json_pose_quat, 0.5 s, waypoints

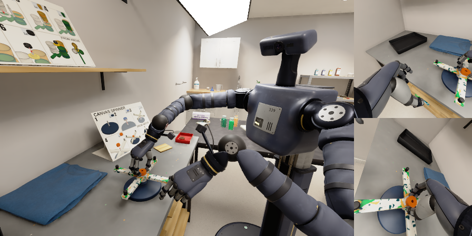R 652 -79 89, 0 -1 -100, 90 43 0, 25, tips 14 26 124, 24 66 125, 7 67 125, -9 40 58, -21 41 52. L 569 142 152, 17 -47 -87, -94 -34 0, 55, tips 15 1 125, 15 -94 125, 6 -44 74, -10 -40 66, -22 -39 60. Camera 694 555 512, -28 -92 -28, -96 28 2
{"right": {"position": [0.652, -0.079, 0.089], "rotation": [0.003, 0.532, 0.847, -0.003], "gripper": 0.025, "thumb": [0.014, 0.026, 0.124], "index": [0.024, 0.066, 0.125], "middle": [0.007, 0.067, 0.125], "ring": [-0.009, 0.040, 0.058], "little": [-0.021, 0.041, 0.052]}, "left": {"position": [0.569, 0.142, 0.152], "rotation": [0.148, 0.792, -0.553, 0.212], "gripper": 0.055, "thumb": [0.015, 0.001, 0.125], "index": [0.015, -0.094, 0.125], "middle": [0.006, -0.044, 0.074], "ring": [-0.010, -0.040, 0.066], "little": [-0.022, -0.039, 0.060]}}

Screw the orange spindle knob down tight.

{"right": {"position": [0.654, -0.078, 0.089], "rotation": [0.000, 0.874, 0.487, 0.002], "gripper": 0.011, "thumb": [0.017, 0.043, 0.120], "index": [0.022, 0.058, 0.123], "middle": [0.006, 0.058, 0.122], "ring": [-0.011, 0.042, 0.056], "little": [-0.021, 0.042, 0.051]}, "left": {"position": [0.569, 0.141, 0.152], "thumb": [0.015, 0.001, 0.124], "index": [0.015, -0.095, 0.125], "little": [-0.021, -0.039, 0.060]}}
